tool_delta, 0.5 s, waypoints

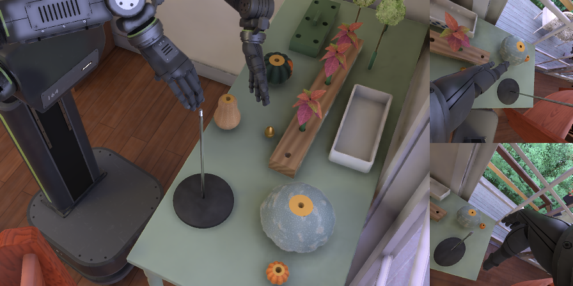R -67 685 613, 0 100 0, 82 0 -57, 81, tips 13 -10 103, 18 89 104, 3 90 105, -11 90 102, -24 88 86. L 67 897 806, -62 36 -70, -65 -73 20, 41, tips 58 -73 73, 29 -121 80, 5 -132 82, -19 -123 80, -41 -103 71. Base. Camera 1179, 0 82 58, 100 0 0

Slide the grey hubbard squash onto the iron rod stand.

R500500500500500500500 L519490534499514460499t500500500i501499498m500500500r500498499l500499499
